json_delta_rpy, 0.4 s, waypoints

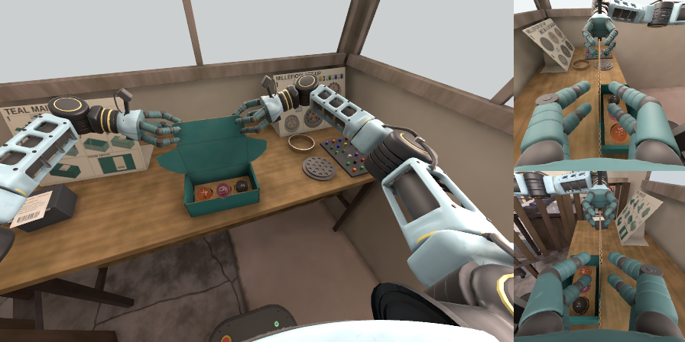R 608 -97 1067, 1 94 -34, 100 0 2, 23, tips 19 -20 131, 19 20 131, -19 20 131, -19 -20 131. L 611 96 1067, 0 -94 -34, -100 1 -2, 24, tips 18 20 131, 19 -20 131, -19 -20 131, -19 20 131. Base. Camera 132 -21 1350, 66 -18 -73, -26 -97 0

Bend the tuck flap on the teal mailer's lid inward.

{"right": {"position": {"x": -0.2, "y": 0.4, "z": 0.3}, "grip": 0.10, "thumb": {"thumb_x": 0.0, "thumb_y": 7.5, "thumb_z": 0.0}, "index": {"index_x": 0.0, "index_y": -6.7, "index_z": 0.0}, "middle": {"middle_x": 0.0, "middle_y": -5.3, "middle_z": 0.0}, "ring": {"ring_x": 0.0, "ring_y": 5.8, "ring_z": 0.0}}, "left": {"position": {"x": 0.3, "y": -0.4, "z": -0.4}, "rotation": {"roll": 0.0, "pitch": 0.1, "yaw": 0.0}, "grip": 0.12, "thumb": {"thumb_x": 0.0, "thumb_y": -5.6, "thumb_z": 0.0}, "index": {"index_x": 0.0, "index_y": 6.7, "index_z": 0.0}, "middle": {"middle_x": 0.0, "middle_y": 6.4, "middle_z": 0.0}, "ring": {"ring_x": 0.0, "ring_y": -6.7, "ring_z": 0.0}}, "base": {"forward": -0.1, "left": 0.1, "turn_left": 0.0}}
